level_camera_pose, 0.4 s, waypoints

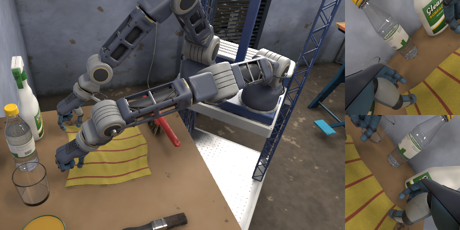R -264 695 743, 0 100 0, -92 0 -40, 18, tips 13 18 104, 13 61 106, 5 36 63, -9 34 56. L -222 694 578, -3 99 10, 96 0 29, 18, tips 13 -18 105, 13 -61 105, 5 -36 62, -9 -34 55. Camera 1615, 6 64 77, 100 -9 0
R434674436500600500408500460018t500500500i500500500m500500500r500500500 L444674394497599510596500529018t500500500i500500500m500500500r500500500

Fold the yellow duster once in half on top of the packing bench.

R434681436500600500408500460018i500500499 L445681394496599510596501529018t500501500m500500501r500500499
